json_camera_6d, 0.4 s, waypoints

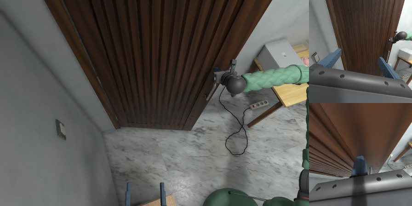R 344 -184 1119, -16 -48 86, 98 -16 9, 0. L -31 294 716, -3 -88 47, 96 11 26, 110. Camera 2193, 1 -41 -91
{"right": {"position": [0.344, -0.184, 1.119], "rotation": [-0.095, -0.860, -0.501, 0.982, -0.162, 0.092], "gripper": 0.000}, "left": {"position": [-0.031, 0.294, 0.716], "rotation": [0.277, -0.462, -0.843, 0.961, 0.108, 0.256], "gripper": 0.110}}

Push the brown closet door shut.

{"right": {"position": [0.346, -0.257, 1.152], "rotation": [-0.169, -0.834, -0.526, 0.950, -0.279, 0.138], "gripper": 0.000}, "left": {"position": [-0.031, 0.294, 0.716], "rotation": [0.276, -0.462, -0.843, 0.961, 0.108, 0.255], "gripper": 0.110}}
